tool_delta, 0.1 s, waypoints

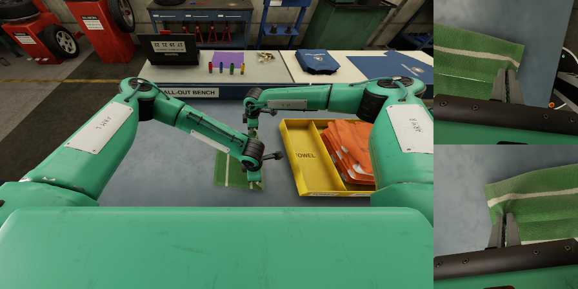R 182 600 492, 14 99 0, -6 1 -100, 4. L 165 600 239, 26 97 1, -6 3 -100, 3. Base. Head 0 56. Camera 1496, 0 83 56, 100 0 0

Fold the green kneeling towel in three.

R475500528500496501496 L466500524500496503497 B500500500 E502500
